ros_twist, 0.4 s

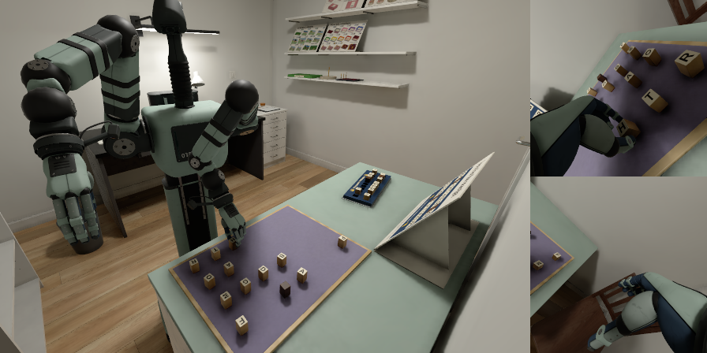R 483 -293 302, 0 0 -100, 100 0 0, 81, tips 13 -10 103, 18 89 104, 3 90 105, -11 90 102. L 383 7 38, 1 1 -100, -98 -22 -1, 15, tips 13 -21 104, 13 -59 105, 5 -37 62, -8 -34 56. Base. Camera 945 -213 561, -77 46 -45, 52 86 -1

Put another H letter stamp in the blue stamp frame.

right_twist: {linear: {x: -0.001, y: 0.000, z: 0.000}, angular: {x: 0.00, y: 0.00, z: 0.00}}
right_gripper: {position: 0.081}
right_thumb: {thumb_x: 0.000, thumb_y: 0.000, thumb_z: 0.000}
right_index: {index_x: 0.000, index_y: 0.000, index_z: 0.000}
right_middle: {middle_x: 0.000, middle_y: 0.000, middle_z: 0.000}
right_ring: {ring_x: 0.000, ring_y: 0.000, ring_z: 0.000}
left_twist: {linear: {x: -0.001, y: -0.002, z: -0.005}, angular: {x: 0.00, y: 0.00, z: 0.02}}
left_gripper: {position: 0.007}
left_thumb: {thumb_x: 0.000, thumb_y: -0.004, thumb_z: 0.003}
left_index: {index_x: 0.000, index_y: 0.007, index_z: 0.002}
left_middle: {middle_x: -0.001, middle_y: 0.000, middle_z: 0.003}
left_ring: {ring_x: -0.003, ring_y: 0.000, ring_z: 0.001}
cmd_vel: {linear: {x: 0.000, y: 0.000}, angular: {z: 0.000}}
